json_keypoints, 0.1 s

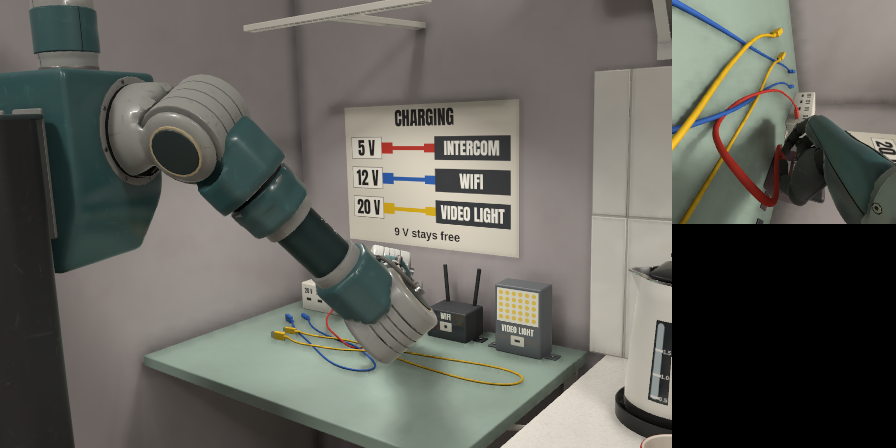R 666 -190 28, 66 -20 -73, 33 94 4, 2, tips 17 34 106, 19 57 108, 7 46 62, -10 43 55, -22 42 50. Base. Camera -595 -589 455, 92 36 -17, 35 -93 -5
{"arm": {"points": [587.1, -165.7, 115.5, 662.2, -200.2, 27.8, 669.7, -179.1, 28.7], "thumb": [17.4, 33.9, 106.4], "index": [19.1, 56.9, 108.3], "middle": [6.8, 45.8, 62.0], "ring": [-9.8, 43.4, 55.2], "little": [-22.2, 42.0, 50.1]}, "base": [0.0, 0.0, 0.000]}

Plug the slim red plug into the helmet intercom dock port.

{"arm": {"points": [588.9, -166.3, 113.6, 664.1, -200.2, 25.9, 670.8, -181.4, 26.6], "thumb": [17.6, 40.9, 102.4], "index": [20.4, 47.9, 103.2], "middle": [6.8, 45.8, 61.9], "ring": [-10.0, 42.7, 55.7], "little": [-22.0, 42.0, 50.0]}, "base": [-0.1, -0.1, 0.000]}
